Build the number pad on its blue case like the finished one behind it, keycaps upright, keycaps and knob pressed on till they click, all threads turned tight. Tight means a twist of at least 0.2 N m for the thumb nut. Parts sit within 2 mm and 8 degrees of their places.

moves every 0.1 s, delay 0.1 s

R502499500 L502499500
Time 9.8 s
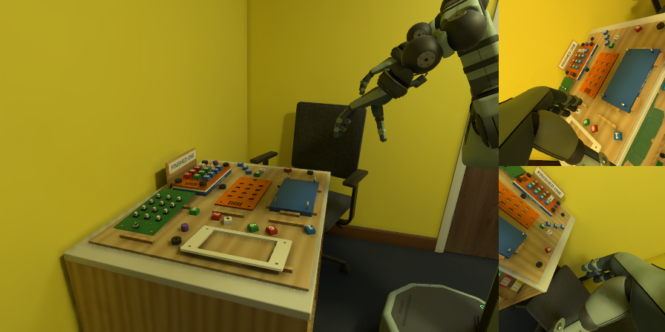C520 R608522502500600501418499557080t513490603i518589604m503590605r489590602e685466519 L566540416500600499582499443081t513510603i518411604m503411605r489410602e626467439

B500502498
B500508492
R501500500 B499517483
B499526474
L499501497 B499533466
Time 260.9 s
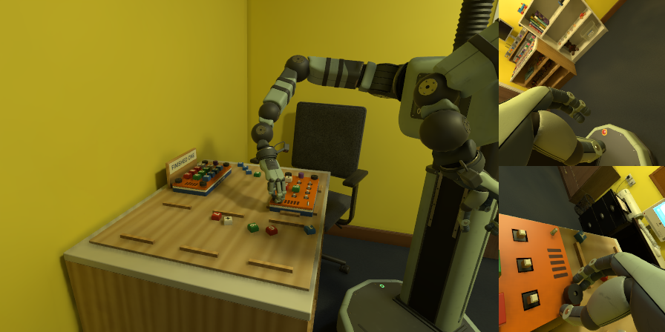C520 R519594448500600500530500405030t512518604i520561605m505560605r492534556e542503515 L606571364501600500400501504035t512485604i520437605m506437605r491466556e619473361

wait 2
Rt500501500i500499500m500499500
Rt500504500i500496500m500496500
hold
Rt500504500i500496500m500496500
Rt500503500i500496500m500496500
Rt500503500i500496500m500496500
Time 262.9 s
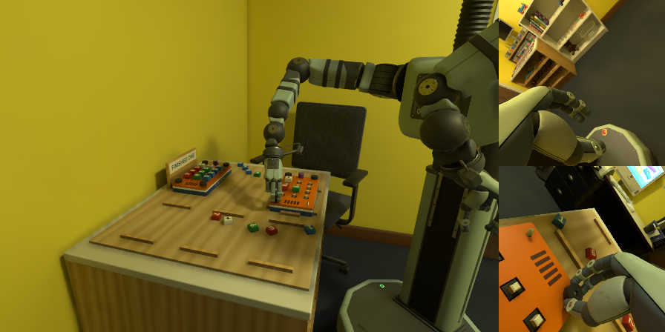C520 R519595448500600500484500401015t513526604i521554605m503553604r492534550e545505523 L606571364501600500400501504035t512485604i520437605m506437605r491466556e619473361

R500498499500527500500r500501498e500504501
R500498500500527501500
R500498500500527501500
R500498499500526500500
R500498499500526500500m501486493r500501499
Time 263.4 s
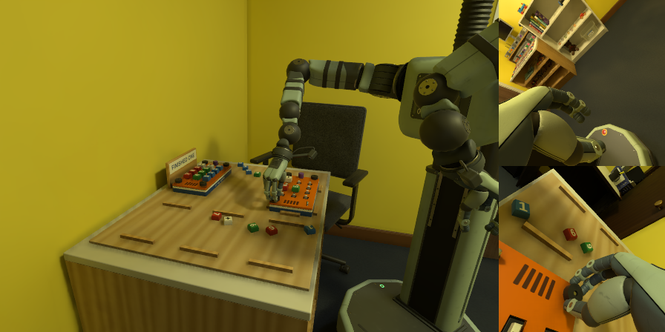C520 R519595448500600500439500421015t512525604i521554605m503553605r492535548e545506524 L606571364501600500400501504035t512485604i520437605m506437605r491466556e619473361

R500498499500526501500
R501498499501527500500
R501498499501527500500e492500469
R501498499500527500500t508529487i496485494m500486493
R501498499500527500500t510528488m500486494
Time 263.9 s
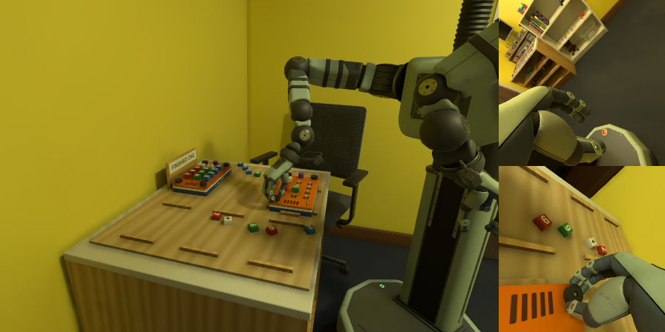C520 R519595448501600500408501460015t508526603i522553605m505554605r492536547e542505512 L606571364501600500400501504035t512485604i520437605m506437605r491466556e619473361

R501498499501526500500t511527489i496487495m499487494
R501498499501527500500t512526489
R502499499500527500500t512525490i497488496e501494455
R502499500501527500500t513526489e504491455
R502499500501526500500t513528488i498487495m500486494e507491455
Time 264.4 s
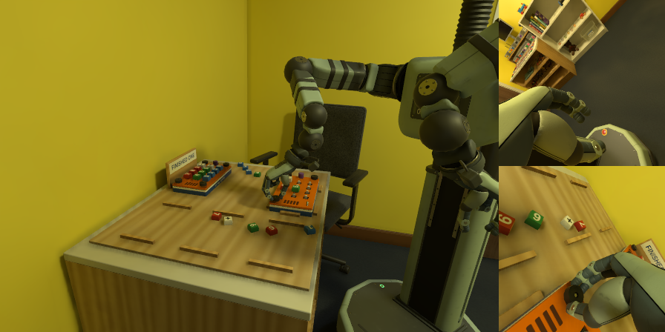C520 R519595448500600499400500508016t507525603i519553605m505554605r492536547e540504492 L606571364501600500400501504035t512485604i520437605m506437605r491466556e619473361

R502499500501520500500t514528487i498486494
R503499500501514499500t514529487m499485493e505497479
R503499500500511499500t515529487i498486495
R503499500500510499500t515530486i498485494m499484492e504497486
R503499500501509499500
